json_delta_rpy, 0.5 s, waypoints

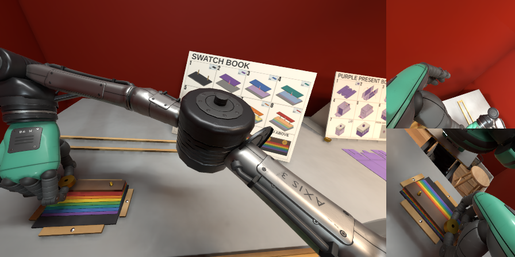R 469 132 25, 1 -1 -100, -100 -8 -1, 10, tips 17 29 106, 18 63 108, 7 43 69, -10 40 61, -21 39 55. L 238 329 386, 80 -49 -36, -48 -87 10, 96, tips 15 12 123, 21 -106 124, 4 -106 125, -13 -107 122, -28 -104 102. Base. Head -20 14. Camera 258 -31 305, 75 -33 -57, -32 -94 13

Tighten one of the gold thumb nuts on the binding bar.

{"right": {"position": {"x": 4.2, "y": 0.0, "z": -1.5}, "rotation": {"roll": 0.6, "pitch": -0.2, "yaw": -59.6}, "grip": 0.00, "thumb": {"thumb_x": 0.1, "thumb_y": 3.1, "thumb_z": -0.9}, "index": {"index_x": 0.9, "index_y": -5.1, "index_z": -2.3}, "middle": {"middle_x": 0.0, "middle_y": 0.5, "middle_z": -5.0}, "ring": {"ring_x": -1.0, "ring_y": 1.2, "ring_z": -2.8}, "little": {"little_x": -0.3, "little_y": 2.0, "little_z": -3.2}}, "left": {"position": {"x": 0.4, "y": -0.7, "z": 0.1}}, "base": {"forward": 0.0, "left": 0.1, "turn_left": 0.0}, "head": {"pan": 0.2, "tilt": 0.0}}
